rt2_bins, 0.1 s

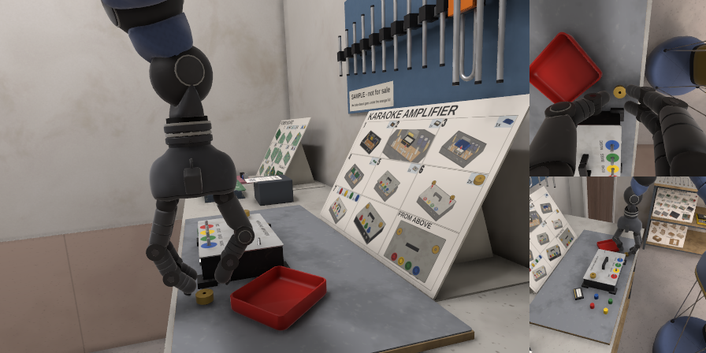R 530 -190 56, 1 1 -100, -95 32 -1, 24, tips 0 -24 176, 15 22 178, -15 22 178. Base. Camera 419 -614 252, 45 88 -16, 88 -46 -7

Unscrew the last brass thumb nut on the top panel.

0 134 137 138 128 129 99 211 128 128 128 128 128 128 128 128 128 128 128 128
